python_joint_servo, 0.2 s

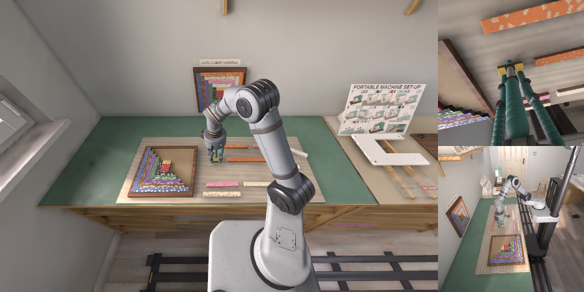R joints 17 -57 34 106 -12 47 -4, 489 186 834, -1 0 -100, 51 -86 0, 32. Torso joints 689. Base. Head 0 50. Camera 17 169 1518, 64 0 -77, 0 -100 0
arm.servo_j([0.303, -0.993, 0.594, 1.847, -0.206, 0.827, -0.064])
arm.gripper.move(0.032)
torso.move(0.689)
base.move(0.000, 0.000, 0.000)
head.move(0.001, 0.881)

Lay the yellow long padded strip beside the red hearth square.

arm.servo_j([0.295, -0.984, 0.560, 1.839, -0.221, 0.876, -0.078])
arm.gripper.move(0.025)
